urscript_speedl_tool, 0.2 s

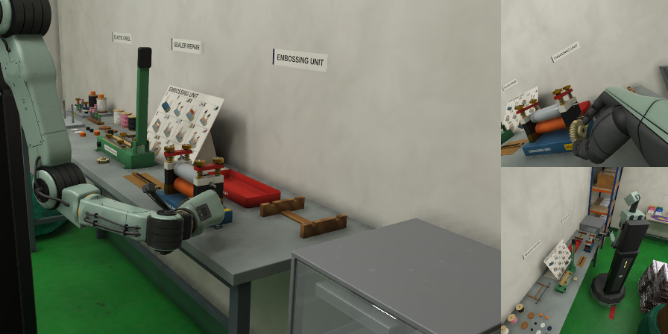R -127 461 1277, -29 41 87, 86 -28 42, 22, tips 19 27 149, 20 82 150, 8 53 76, -14 51 68. Base. Camera 534, 1 26 96, 100 -3 0

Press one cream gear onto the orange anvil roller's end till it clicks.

speedl(in_tool([-0.083, 0.150, -0.020, 0.23, 0.23, -0.06]), a=5)
rq_move(240)
set_thumb([0.000, 0.000, 0.000])
set_index([0.000, 0.000, 0.000])
set_middle([0.000, 0.000, 0.000])
set_ring([0.000, 0.000, 0.000])
set_base([0.000, 0.000, 0.00])
